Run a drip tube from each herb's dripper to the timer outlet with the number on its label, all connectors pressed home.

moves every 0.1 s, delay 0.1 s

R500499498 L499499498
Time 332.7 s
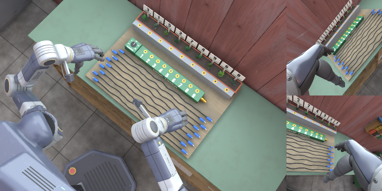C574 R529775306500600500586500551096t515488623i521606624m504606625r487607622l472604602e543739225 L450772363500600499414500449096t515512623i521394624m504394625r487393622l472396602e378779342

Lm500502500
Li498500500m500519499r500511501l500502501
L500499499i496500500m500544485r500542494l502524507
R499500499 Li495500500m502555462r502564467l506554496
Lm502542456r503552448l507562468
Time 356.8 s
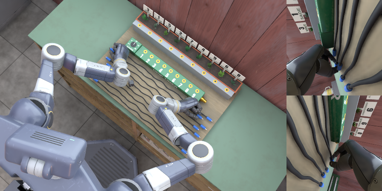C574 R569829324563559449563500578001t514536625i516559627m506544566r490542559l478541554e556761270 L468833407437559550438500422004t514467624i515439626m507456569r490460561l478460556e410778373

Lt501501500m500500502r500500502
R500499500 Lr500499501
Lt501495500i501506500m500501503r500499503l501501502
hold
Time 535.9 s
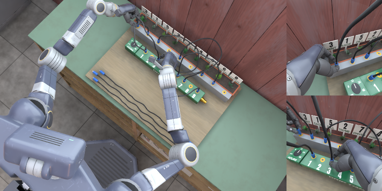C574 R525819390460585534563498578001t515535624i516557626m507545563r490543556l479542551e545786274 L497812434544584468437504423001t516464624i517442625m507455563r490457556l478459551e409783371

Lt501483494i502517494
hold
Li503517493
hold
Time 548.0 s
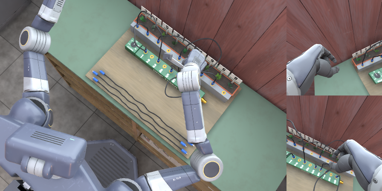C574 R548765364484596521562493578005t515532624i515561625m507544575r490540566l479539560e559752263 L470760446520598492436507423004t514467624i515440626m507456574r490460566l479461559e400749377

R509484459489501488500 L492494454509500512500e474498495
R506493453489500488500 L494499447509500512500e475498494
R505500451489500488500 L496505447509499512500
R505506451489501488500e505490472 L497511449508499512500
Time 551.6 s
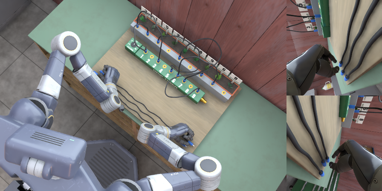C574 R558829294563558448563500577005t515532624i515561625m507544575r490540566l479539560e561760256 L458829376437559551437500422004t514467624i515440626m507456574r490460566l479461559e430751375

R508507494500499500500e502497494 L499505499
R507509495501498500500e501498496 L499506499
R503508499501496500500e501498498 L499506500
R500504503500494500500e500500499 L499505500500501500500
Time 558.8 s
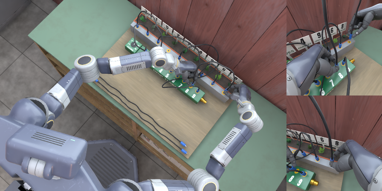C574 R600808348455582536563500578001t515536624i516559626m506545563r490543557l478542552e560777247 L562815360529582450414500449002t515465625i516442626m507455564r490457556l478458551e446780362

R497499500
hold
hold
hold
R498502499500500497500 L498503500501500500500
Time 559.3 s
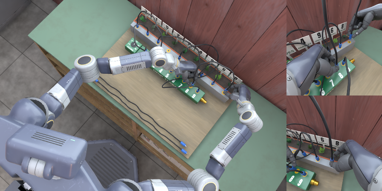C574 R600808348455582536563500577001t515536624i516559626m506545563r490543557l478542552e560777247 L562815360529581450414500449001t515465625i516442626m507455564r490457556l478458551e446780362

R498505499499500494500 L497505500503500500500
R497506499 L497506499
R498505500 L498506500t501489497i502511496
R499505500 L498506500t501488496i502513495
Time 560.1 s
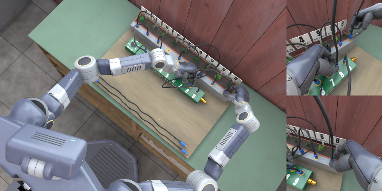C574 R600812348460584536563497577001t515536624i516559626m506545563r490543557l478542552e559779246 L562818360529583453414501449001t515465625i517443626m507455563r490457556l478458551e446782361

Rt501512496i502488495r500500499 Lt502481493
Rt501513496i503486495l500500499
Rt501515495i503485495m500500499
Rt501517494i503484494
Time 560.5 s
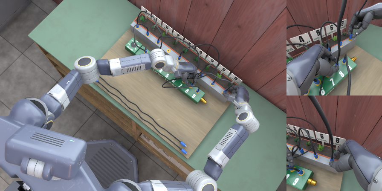C574 R600812348460584536563497578001t516536624i516558625m506545563r490543556l478542551e559780246 L562819360529583453414501449001t515464625i520443626m506454562r490457556l478458551e446782361

Ri502483493
hold
hold
hold
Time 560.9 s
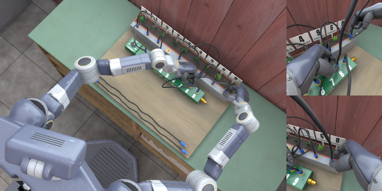C574 R600812348460584536563497578000t516536624i517558626m506545562r490543556l478542551e559780246 L562819360529583453414501449001t515464624i521443626m506454562r490457556l478458551e446782361

hold
hold
R499503500 L498506500
R499504500t502525489i503476489 L498508500t503474489i501526487
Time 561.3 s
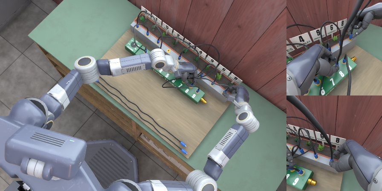C574 R600812348460584536563497578000t516536624i517558625m506545562r490543556l478542551e559780246 L562819360529583453414501449001t515464624i521443626m506454562r490457556l478458551e446782361

R499506500t503529487i505473487 L498510501t503470487i501530485
R499507500i504472486 L498512501t503470486i502530484
R500508500 L497513501
R500510500 L497514501
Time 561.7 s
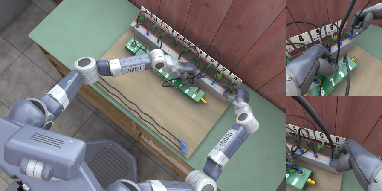C574 R600813347460584536563497577000t516537624i516558625m506545562r490543556l478542551e559780246 L562820360530583453414502449000t515464624i517443626m506454562r490457556l478458551e446782361

hold
R498508501
R498505501 L498510500
R498503501 L498507500
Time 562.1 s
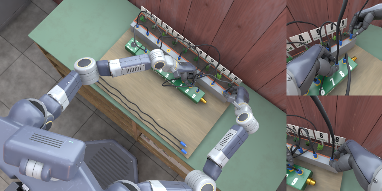C574 R601813347460584537563497577000t517537624i516558625m506545562r490543556l478542551e558780247 L562820360530583453414502449000t516464624i517443626m506454562r490457556l478458551e446783360

R497501501 L498505499
R497499501 L498503499
hold
hold
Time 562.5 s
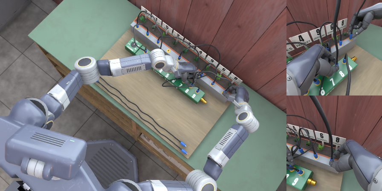C574 R600813348460584536563498577000t516537624i516557625m506545562r490543556l478542551e559780246 L562820360529583453414501449000t515464624i517443626m506454562r490457556l478458551e446782361

hold
Rt501527488i505473487
Rt501522491i504478491
Rt499514495i502486495r499501499
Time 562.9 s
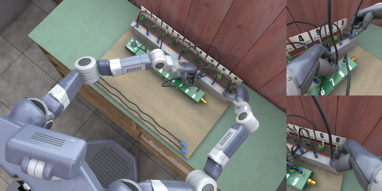C574 R600813348460584535563498578000t516537624i516558625m506545562r490543556l478542551e559780246 L562820360529583453414501449000t515464624i517443626m506454562r490457556l478458551e446782361

Rt500516494i503484494r499501500
Rt500517494i503481493
Rt501519493i504480492
Rt501522491i504477490
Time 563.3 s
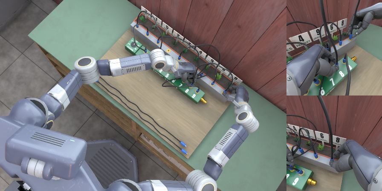C574 R600813348460584536563498577000t515536624i516558626m506545562r490544556l478542551e559780246 L562820360529583453414501449000t515464624i517443626m506454562r490457556l478458551e446782361

Rt502525489i505475488
Rt502527487i502472486
Rt503529487
R499500500i505472486
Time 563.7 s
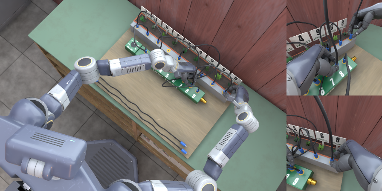C574 R600813348460584536563498578000t514537624i516558626m506545562r489544556l478542551e559780246 L562820360529583453414501449000t515464624i517443626m506454562r490457556l478458551e446782361

Rt504528487
hold
L499499500500500500500
hold
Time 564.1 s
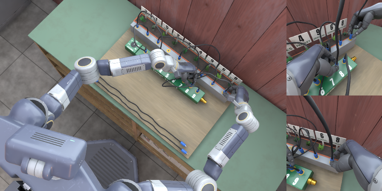C574 R600813348460584535563498578000t514537624i516558626m506545562r489544556l478542551e559780246 L562820360529583453414501449000t515464624i517443626m506454562r490457556l478458551e446782361

L499500500
hold
hold
L499499500500500500500
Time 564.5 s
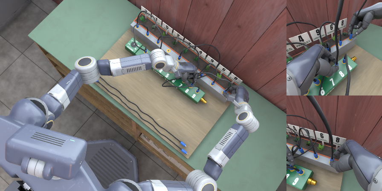C574 R600813348460584535563498578000t514537624i516558626m506545562r489544556l478542551e559780246 L562819360529583453414501449000t514464624i517443626m506454562r490457556l478458551e446782361

hold
hold
Rt505528487
Rt503518494i503482493 Lt504471487i504529485
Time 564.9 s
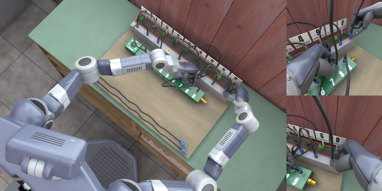C574 R600813348460584535563498578000t514537624i516558626m506545562r489544556l478542551e559780246 L562819360529584453414501449000t514464624i517443626m506454563r490457556l478458551e446782361

Rt500503499i500497499 Lt503482493i502519492m500500502r500501502l500500501
Rt500499500i500501500 Lt502496499i500503498m500501505r500502507l500501503
Rt500498500i499502500 Lt501504500i499496499m500503509r500502509l501502505
Rt500498500i500502500 L498500500i499496499m500502511l500501504
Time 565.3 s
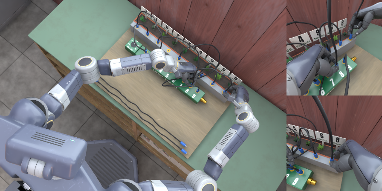C574 R600813347460584535563498578002t514535624i517560626m506545562r489544556l478542551e559780246 L562819360529583453414501449001t514465624i516442626m506455565r490459560l478459553e446782361

Lt501503500i499496500m500500509r500500505
Rt500499500 Lm500499507r500500504l500500502
Li499497500
R498496500501500499500 L499498499500500498500i500498500m500499503
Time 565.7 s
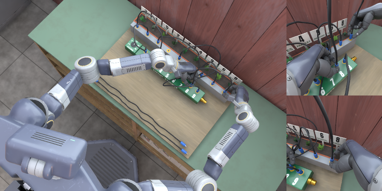C574 R600813348460584535563498578005t514533624i517561626m506545562r489544556l478542551e559780246 L562819360529583453414501449005t515468624i515439625m506457575r490460567l478460557e446782361

R496489500504500497500i499500500m500500502r500499502l500499501 L498494497502500495500l501500502
R495486500505500496500m500498503r500498502l501498502 L497492496503500494500r500500499
Rm500499503r500498502l501499502 L497494497502500496500t500499500m499500500r500500498
R498497499m500498503r500498503l501499502 Ll500501501
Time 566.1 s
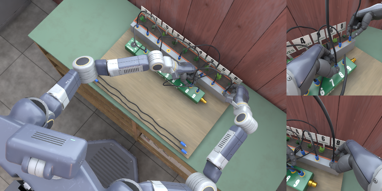C574 R599809348463584539563491577004t514533624i516561626m506544565r490542558l478540552e559781243 L562817359534583455414508449007t515468624i516438625m506456577r490460568l479460559e443784362

Rm500500506r501498503l501499505 Lm500500499
Rt501499500m500500506r500499506 Li499500501
Lm500500498
Rm500501503l500500502
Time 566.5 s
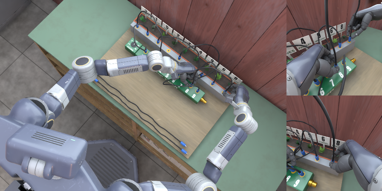C574 R599809348463584539563492577004t515533624i516561626m506543571r490540563l479539557e559781243 L562817359534583456414508449006t515467624i515437626m506456577r490460566l479461560e443784362

Rm500500502r500500502l500500502 L498498499i500501500m500501498
Rm500500502r500500502 Lm500501498
Rm500500502
hold
hold
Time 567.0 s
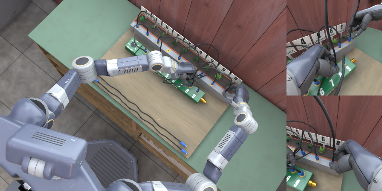C574 R599809348463584539563492577005t515532624i516561626m506543574r490540566l478539559e559781243 L562817359534583455414508449005t515467624i515439626m506456574r490460566l479461560e443784362

R499498500 L499499500
Rt500503500i501494499 L500499501t500496500i501506500
Rt500504500i501493499 Lt500495500i501507500
Rt500504500 L499499500i501507499
Rt500504500i500496500 Lt500496500i501507499
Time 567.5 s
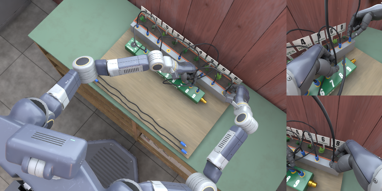C574 R600809348463584539563492577000t515535624i517556625m506544574r490540566l478539559e559781243 L562817359534583455414508449000t515464624i516443626m506457574r490460566l479461560e443784362

Rt500504500i500496500 Lt500497499i501506498
Rt500501500i500499500 Lt500492498i501510497m500500499r500500498l500499498
Rt500507498i501493498m500500498r500500499l501500499 Lt501487496i502514495m500500497r500500497l501500497
Rm500500497r500500497l501500498 Lt501486496i502514495r500500497l501499497
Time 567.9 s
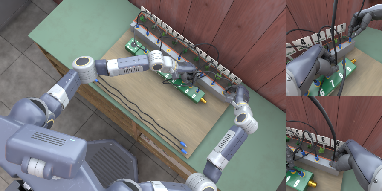C574 R600809348463584540563491577000t515536625i516555626m506544574r490540566l478539559e559781243 L562817359534583456414508449000t515464625i516446626m506457573r490460565l478461559e443784362

Rm500500497l501500497 Lm500500497r500500497l501499497
R499500501m500500497r500500497 Lm500500497r500500497
R499501501m500500497r500500497l500500498 L498501499m501500497r500500497l500500498
R498503500i501493498m500500497l500501498 L498503499m501500497r500500497l500500498
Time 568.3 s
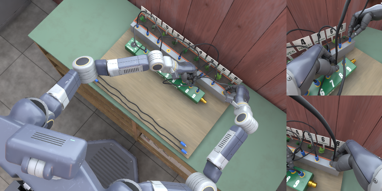C574 R600809348463584540563491577000t515537624i516554626m506544570r490540563l479539556e559781244 L562817359535583456414508449000t515463625i516446626m506456569r490460562l479460555e443784362

R498505499t500508497i501492497m500500497r500501497 L497506500
R498507499t501509498i502491497m500500497l501501498 L497508500m500500497r500499497l500499498
R499509499t501510497i502490496m500500497r500501497l501501498 L497510500
Rt501511497i502489496m500500497l500501498 L498510500m500500497r500499498l500499498
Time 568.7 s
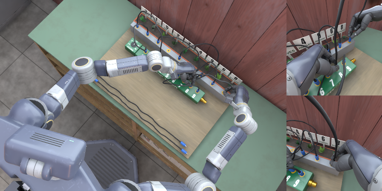C574 R599810348463584540563491577000t516539624i517552625m506544567r490541560l479540554e558782244 L561817359536582456415509449000t516463625i516446626m507456566r490460558l478459553e443784362

Rr500501498l500501498
Ri501490496m500501498r500501498
Rl500501499 Lm500499499r500499499
Rr500501499
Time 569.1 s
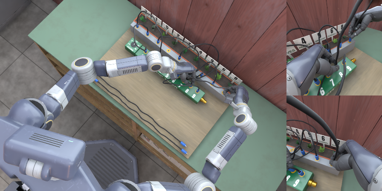C574 R599810348463584540563491577000t517540624i517551625m506544564r490542557l479541552e558782244 L561817360536582455415509449000t516463625i516446626m507456564r490459557l478459551e443785361

hold
Lr499499499
hold
hold
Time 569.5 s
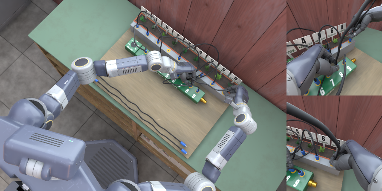C574 R599810348463584540563491577000t518541624i518549624m506545563r490542556l478542551e558782244 L561817360536582455415509449000t516463625i516446626m507455563r490458556l478458551e443785361

hold
hold
hold
hold
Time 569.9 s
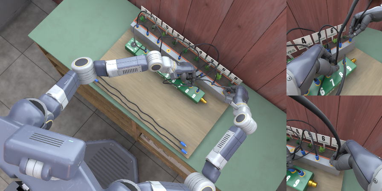C574 R599810348463584540563491577000t518541624i518549624m506545563r490542556l478542551e558782244 L561817360536582455415509449000t516463625i516446626m507455563r489458556l478458551e443785361

hold
hold
R500506500t499508497m500500499r499501499
R499506500
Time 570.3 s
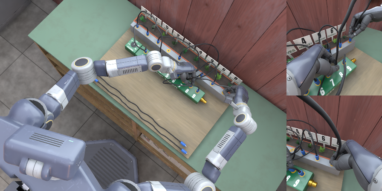C574 R599810348463584540563491577000t518541624i517549624m506545563r490542556l478542551e558782244 L561817360536582455415509449000t516463625i516446626m507455563r489458556l478458551e443785361

R499505500
R499501501
R498500501t499508497i501492497
R498500501t499505498i501496498
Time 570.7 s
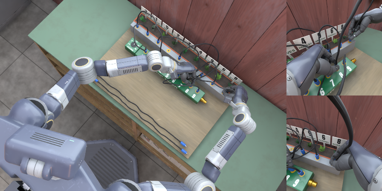C574 R599812348463584539563491577000t517540624i517550625m506545562r490543556l478542551e558783244 L562817360536582455415509449000t516463625i516446626m507455563r489458556l478458551e443785362

R498500501t499503499i500497499m500500502r500500501l500499501
R498500502t500505498i501495498r500499501
Rt500506498i501494498
Rt500508497i501492497m500500499l501500500
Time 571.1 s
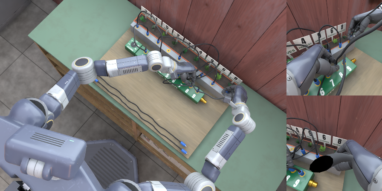C574 R598812349463584539563491577000t516540624i517551625m506545564r490542557l478541552e558783244 L562817360536582455415509449000t516463625i516446626m507455563r489458556l478458551e443785362

R499499500t500509497i501491497m500500499r500501499l501501499
Rt500510497i501490496
hold
hold
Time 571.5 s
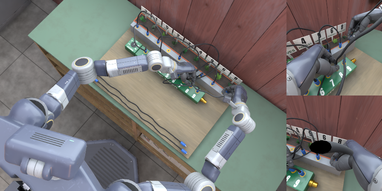C574 R598812349463584539563491577000t516540624i517551625m506545563r490543556l478542551e558783244 L562817360536582455415509449000t516463625i516446626m507455563r489458556l478458551e442785362

R500500500m500500499
R500501500
hold
hold
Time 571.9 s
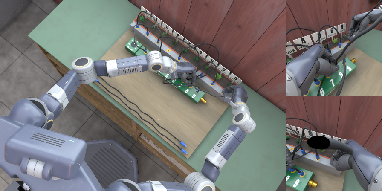C574 R599812349463584539563491577000t516540624i517550625m506545563r490543556l478542551e558783244 L561817360536582455415509449000t516463625i516446626m507455563r489458556l478458551e442785362

hold
Rt500508497i501492497m500500501
Rt500501499i500500499m500500504r500498504l500500502
Rt500493500i499509500m500499510r500496506l501497505
Rt499491501i498512501m500500507r500498505l501498504
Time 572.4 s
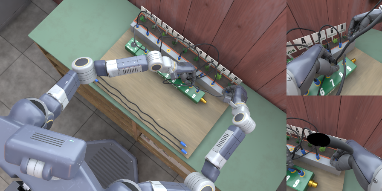C574 R599812349463584539563491577000t516540624i517551625m506545564r490542557l478542552e558783244 L561817360536582455415509449000t516463625i516446626m507455563r489458556l478458551e442785362

Rm500500504r500500503l500499503
Rm500500502r500500502l500500502
Rt500498500i500502500m500500502r500500502
Rr500500502l500500502
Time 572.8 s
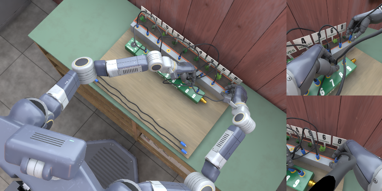C574 R599812349463584539563491577006t515532625i515562626m506544571r490540562l478540556e558783244 L561817360536582455415509449000t516463625i516446626m507455563r489458556l478458551e442785362

Rm500500502r500500502l500500502
Rr500500502
R500499500499500499500
R502499499498500497500r500500501
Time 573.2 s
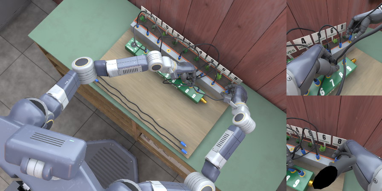C574 R599812349463584539563491577007t515531624i515563626m507544574r490540565l478540559e558783244 L561817360536582455415509449000t516463625i516446626m507455563r489458556l478458551e442785362

R503499498497500495500l501499501
R504499497496500495500
R504499497495500495500
R504499498496500495500
